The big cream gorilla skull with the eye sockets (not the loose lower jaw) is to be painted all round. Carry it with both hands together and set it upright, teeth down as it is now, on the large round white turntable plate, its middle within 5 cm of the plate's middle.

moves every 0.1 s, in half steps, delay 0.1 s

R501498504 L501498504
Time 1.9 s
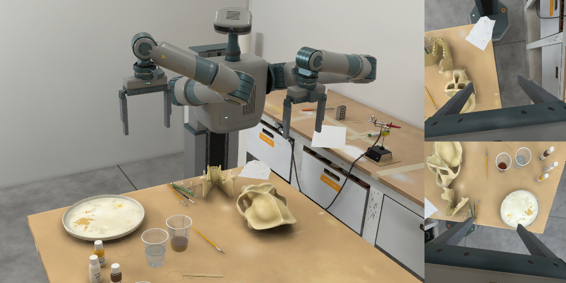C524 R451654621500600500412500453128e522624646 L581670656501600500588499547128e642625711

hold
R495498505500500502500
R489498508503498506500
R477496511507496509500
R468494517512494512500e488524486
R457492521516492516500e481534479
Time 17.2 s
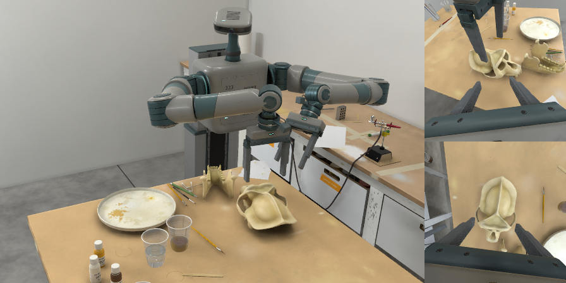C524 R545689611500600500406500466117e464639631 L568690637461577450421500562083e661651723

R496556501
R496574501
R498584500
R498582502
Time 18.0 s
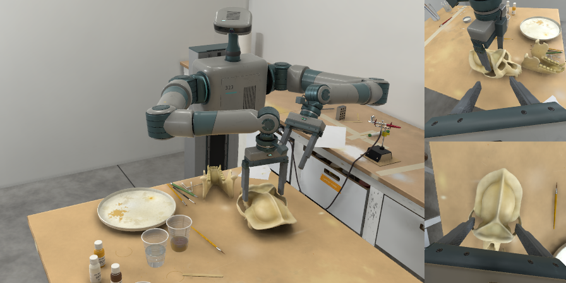C524 R545709611500600500406500466117e462650629 L568690637461577450421500562083e661651723

hold
hold
hold
R499498504500500500476
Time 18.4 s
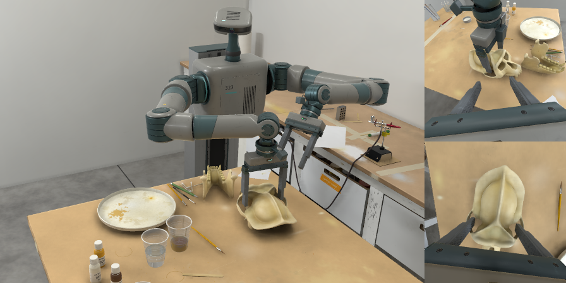C524 R545711611500600500406500466117e462651629 L568690637461577450421500562083e661651723

hold
hold
R500498502
R500498502498502500500
R500498502498508500500
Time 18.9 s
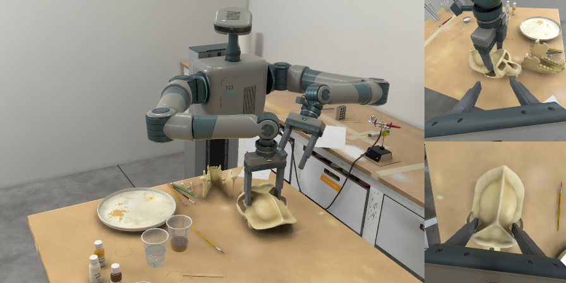C524 R545711611500600500406500466097e462651629 L568690637461577450421500562083e661651723

R500498502498518500500e508496499
R503498504500532500500
R505498503500542500500
R505498503500550500500
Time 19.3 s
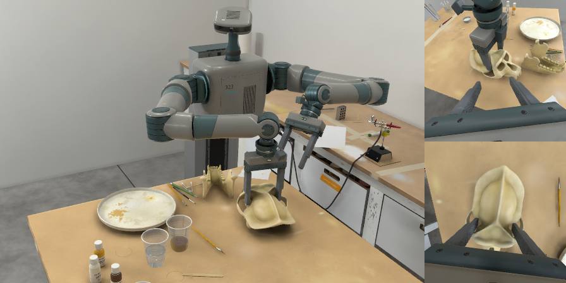C524 R545711611500600500403500476097e462651629 L568690637461577450421500562083e661650723

R505498503500552500500
R504498501500554500500
R502498502500554500500
R502498502500554500500
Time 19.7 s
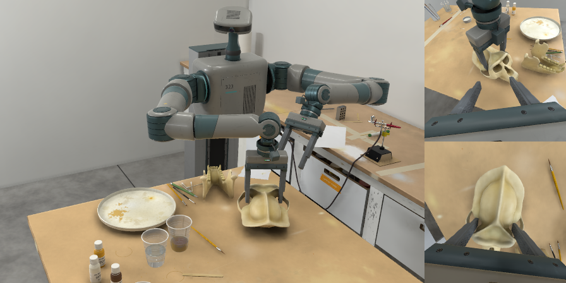C524 R546711611500600500400500507097e463650629 L568690637461577450421500562083e661650723

R502498502500554500500
R504498501500554500500e508492501
R504498501500554500500 Le500502500
R504498501500554500500
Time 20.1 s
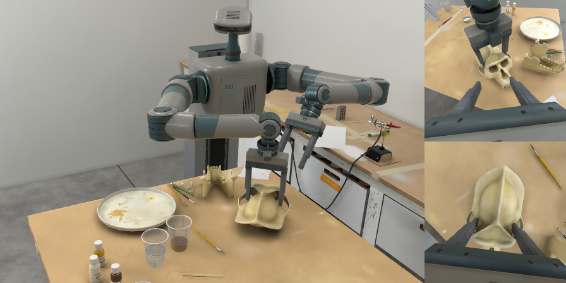C524 R546711611500600500406500535097e463649629 L568690637461577450421500562083e661651723

R502498500500552500500
R502498500500546500500
R502498502500536500520
R502498502500524500500
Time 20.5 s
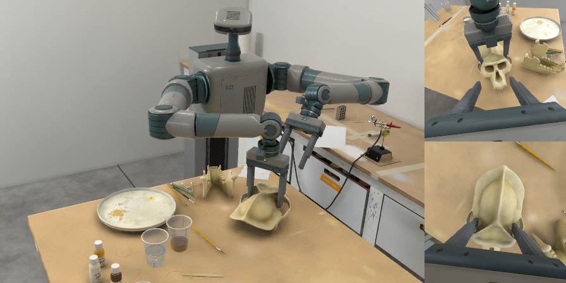C524 R547711611500600500418500557097e464649629 L568690637461577450421500562083e661650723

hold
hold
R498496502
R498484502
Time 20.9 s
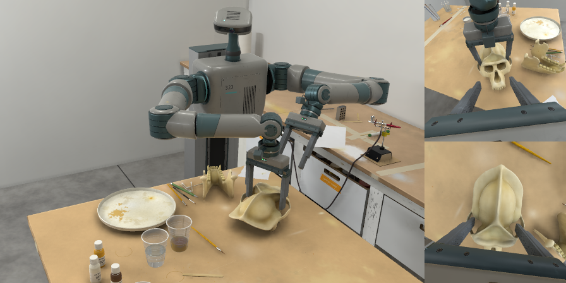C524 R547711611500600500422500562117e464649629 L568690637461577450421500562083e661650723

R498468502
R498444502
R496424499
R488406486
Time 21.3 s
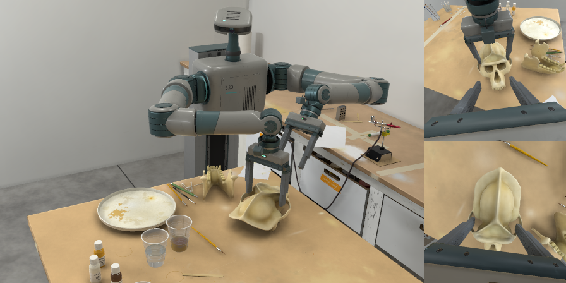C524 R547705610500600500422500562117e464645630 L568690637461577450421500562083e661650723

R473398468502500500500
R455410444505500495500
R439432426509500493460
R426458412513500490460
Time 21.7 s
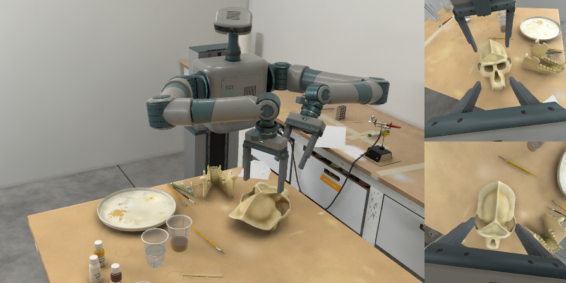C524 R543692605501600502422500562117e463641630 L568690637461577450421500562083e661650723

R422476406515500490460
R419488403515500490483
R421494404512500488500
R426498412511500490500
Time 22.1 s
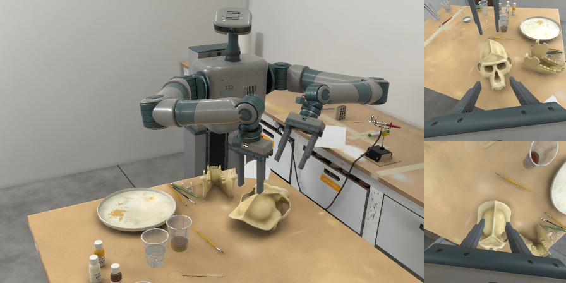C524 R531688590507599510421499562060e458641631 L568690637461577450421500562083e661650723

R436500424509500491500
R451500440507500493500
R466500459 L501498504
R480500475
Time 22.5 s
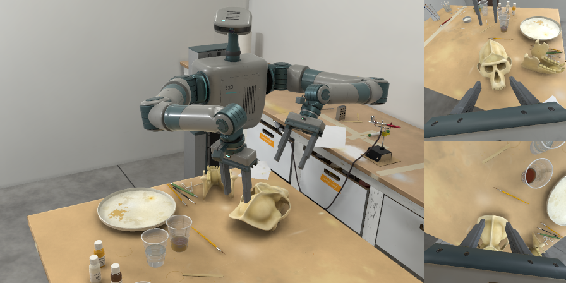C524 R521689578512598516421500562060e458642631 L568690637461577450421500562083e661650723

hold
hold
hold
hold
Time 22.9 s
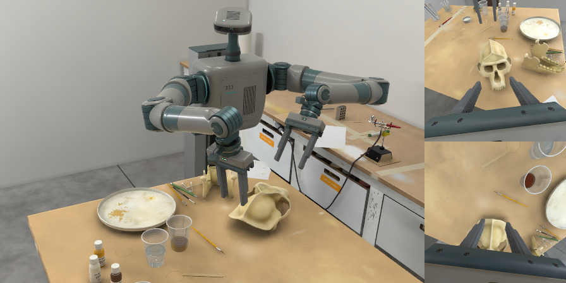C524 R519689575513598516421500562060e459642631 L568690637461577450421500562083e661650723

R501496504500500500500
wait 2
R503510504 L498510500
R502526502500498500500 L494524499500498500500
R504550499500496500500 L489544496500496500500
R506568499500494500500 L485560492500494500500
